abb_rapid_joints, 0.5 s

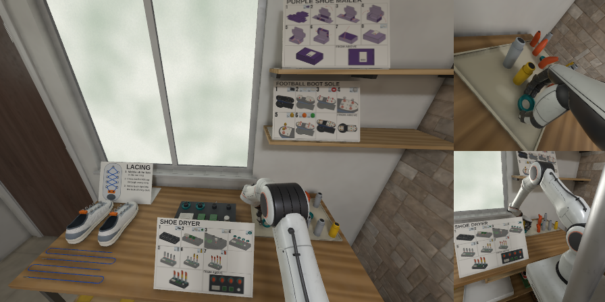R joints -9 49 85 -66 59 99, 735 -21 27, 0 0 -100, 33 -94 0, 48, tips 21 29 177, 34 97 178, 9 100 178, -14 57 90, -30 57 80. Torso joints 538. Base. Camera 33 164 853, 89 7 -46, 8 -100 0
MoveAbsJ [-8.9,49.5,84.8,-65.7,58.6,98.8], vmax, fine, tool0;
g_MoveTo 47.8;
Set_thumb [21.1,29.4,176.8];
Set_index [34.2,97.2,178.3];
Set_middle [9.2,99.8,178.0];
Set_ring [-13.7,57.2,89.7];
Set_little [-29.8,56.5,80.4];
Set_torso [537.5];
Set_base [0.0,0.0,0.0];

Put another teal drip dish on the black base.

MoveAbsJ [-12.6,43.1,87.1,-64.3,62.2,93.8], vmax, fine, tool0;
g_MoveTo 33.1;
Set_thumb [21.9,44.8,174.0];
Set_index [33.2,90.5,177.1];
Set_middle [8.2,91.8,176.0];
Set_ring [-14.5,58.5,81.9];
Set_little [-29.7,58.6,74.2];
Set_base [0.0,-0.2,0.0];
